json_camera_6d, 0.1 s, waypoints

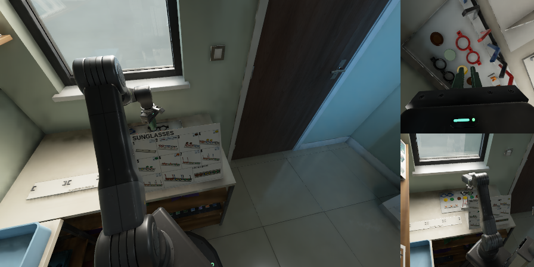R -276 -40 950, 1 71 71, -32 67 -67, 15. Base. Head -46 45. Camera 777, 0 -70 -71
{"arm": {"position": [-0.276, -0.040, 0.950], "rotation": [0.949, 0.217, -0.229, -0.315, 0.674, -0.668], "gripper": 0.015}, "base": [0.000, 0.000, 0.000], "head": [-0.806, 0.789]}

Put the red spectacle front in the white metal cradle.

{"arm": {"position": [-0.280, -0.033, 0.961], "rotation": [0.948, 0.222, -0.227, -0.318, 0.677, -0.664], "gripper": 0.015}, "base": [0.000, -0.001, -0.001], "head": [-0.806, 0.789]}
